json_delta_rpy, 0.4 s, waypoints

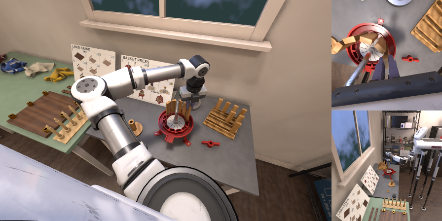R 675 49 221, 0 0 -100, 50 -86 0, 11. Base. Camera 242 25 693, 60 21 -77, 33 -94 0

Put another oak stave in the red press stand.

{"arm": {"position": {"x": -0.1, "y": -0.1, "z": -15.8}, "grip": 0.24}}
